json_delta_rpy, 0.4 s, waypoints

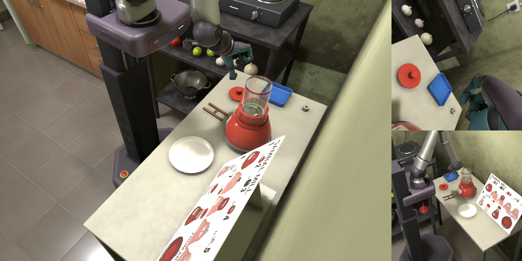R 401 100 232, 39 11 -91, -21 98 3, 28, tips 16 17 107, 16 77 108, 7 43 74, -10 40 66, -21 39 60. Base. Camera 738 -569 803, -40 51 -77, 79 62 0

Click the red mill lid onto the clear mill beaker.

{"arm": {"position": {"x": -62.3, "y": 103.3, "z": -131.6}, "rotation": {"roll": 1.7, "pitch": 0.6, "yaw": 3.3}, "thumb": {"thumb_x": -0.5, "thumb_y": -0.2, "thumb_z": -0.1}, "index": {"index_x": 0.0, "index_y": 0.1, "index_z": 0.0}, "middle": {"middle_x": 0.0, "middle_y": 0.0, "middle_z": 0.1}, "ring": {"ring_x": 0.0, "ring_y": 0.4, "ring_z": -0.2}, "little": {"little_x": -0.5, "little_y": -0.1, "little_z": -0.1}}, "base": {"forward": 0.0, "left": 0.1, "turn_left": 0.0}}
